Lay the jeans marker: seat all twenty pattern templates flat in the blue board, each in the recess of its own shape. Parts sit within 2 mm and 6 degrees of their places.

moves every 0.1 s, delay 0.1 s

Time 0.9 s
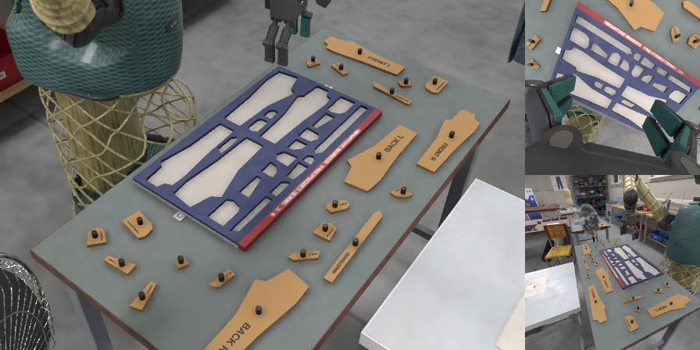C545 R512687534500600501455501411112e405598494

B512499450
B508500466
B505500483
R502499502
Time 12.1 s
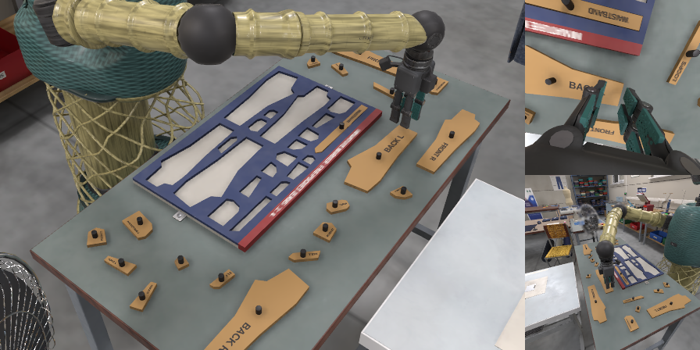C545 R589734537499600501570500572032e474654500

R552504496499504499500e534523541
R540507496499503498500e528522534
R528512498499502498500
R517511498
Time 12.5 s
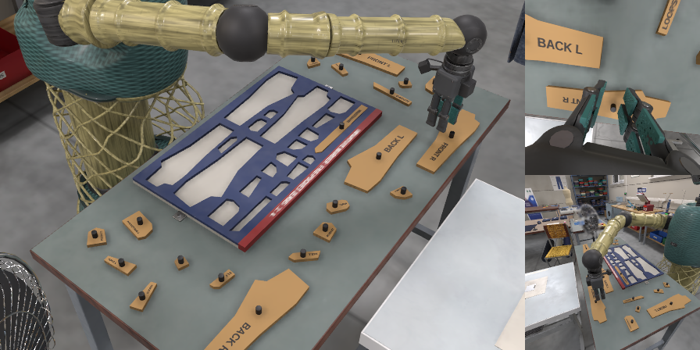C545 R609737535499600501573500568032e490665518

R507506499
hold
R499499500
hold
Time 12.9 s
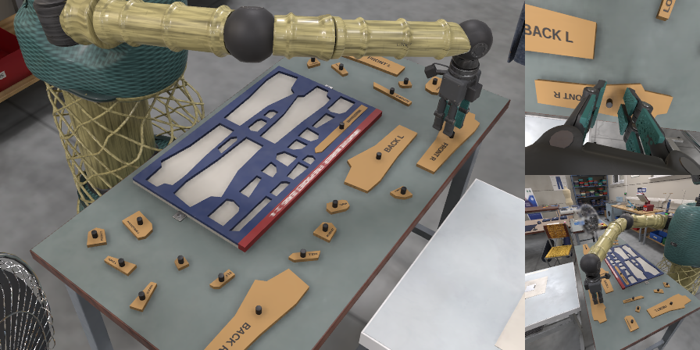C545 R612739535500600500573500568032e493668522

hold
hold
R500499499
R500500498
hold
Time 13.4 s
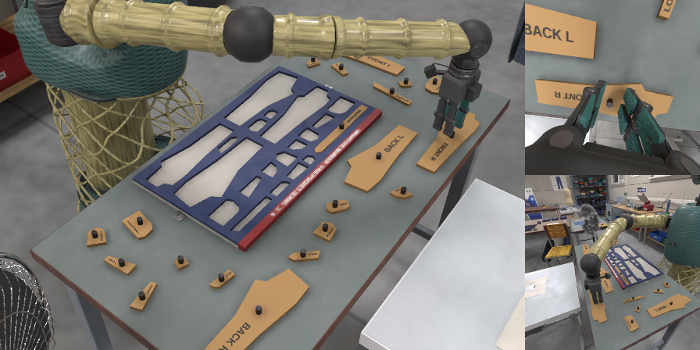C545 R612739535500600500573500568032e493668522

hold
hold
R500504502
R499509503
R499510502
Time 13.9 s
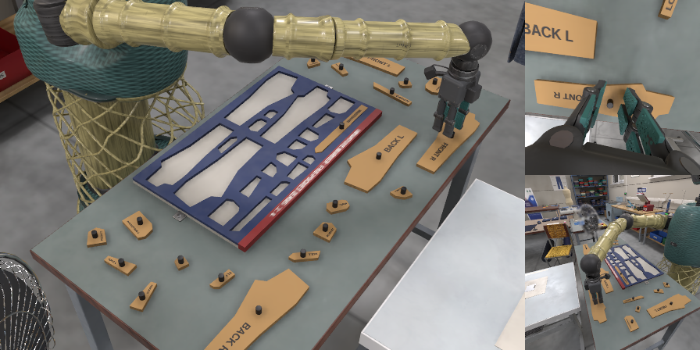C545 R612740535500600500573500568032e493668522

R499508500
R500506500
R500504501
hold
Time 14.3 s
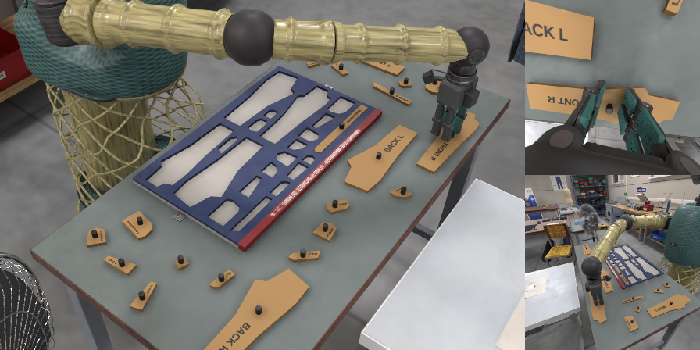C545 R612744535500600500573500568032e493670521

hold
R500500499500501500468
R500500500
hold
